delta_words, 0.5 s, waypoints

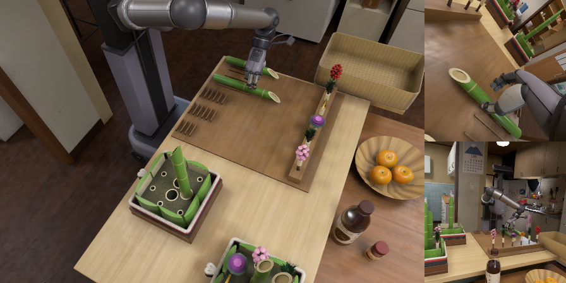R 114 790 773, 1 100 0, -46 1 -89, 35, tips 13 15 105, 20 63 106, 6 63 105, -8 34 55. Base. Camera 851, -4 83 56, 100 4 0

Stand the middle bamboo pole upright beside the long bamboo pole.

R left 3 down 34 near 1 ccw 1 open 1t500500500i500500500m500501500r500500500 B500500500
